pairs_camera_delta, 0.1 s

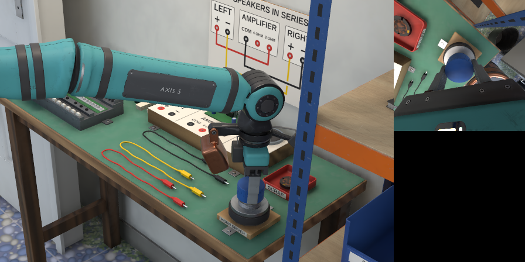R 115 124 1373, -2 87 50, 5 50 -86, 56. Camera 875, 2 -87 -50

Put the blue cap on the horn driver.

position x=+0 y=+8 z=+4 grip=-10
